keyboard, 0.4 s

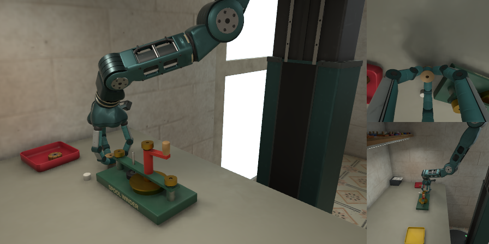R -192 311 663, 0 100 0, 61 0 -79, 24, tips 0 -21 152, 17 10 151, -17 10 151. Base. Camera 340, 0 31 95, 100 0 0

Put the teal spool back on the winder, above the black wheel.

> d14 r54 s19 q4 x15
